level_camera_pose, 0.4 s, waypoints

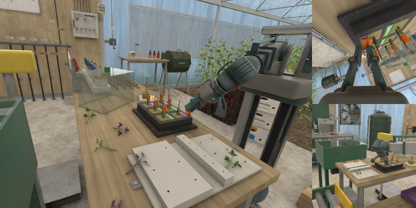R 156 231 601, -49 75 45, -86 -34 -38, 11. Camera 1174, 2 35 94, 100 -7 0
R539558400451575545414466462011

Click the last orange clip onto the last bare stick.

R540557398427519566432491427009
